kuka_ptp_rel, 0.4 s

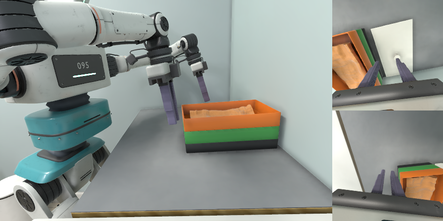R joints 103 13 -89 91 -84 91 -106, 460 3 155, 12 3 -99, -7 100 2, 20. L joints 97 63 -86 105 -97 91 -125, 502 343 141, 25 7 -96, -25 97 0, 58. Torso joints 293. Base. Camera 633 -457 330, -37 88 -29, 93 37 -9

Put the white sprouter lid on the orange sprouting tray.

R: PTP_REL {A1 -1.12, A2 3.65, A3 0.06, A4 5.15, A5 4.11, A6 2.11, A7 4.96}
L: PTP_REL {A1 -4.86, A2 2.61, A3 -4.26, A4 -5.24, A5 -6.73, A6 -11.13, A7 -2.52}
SET_torso({t1 1.5})
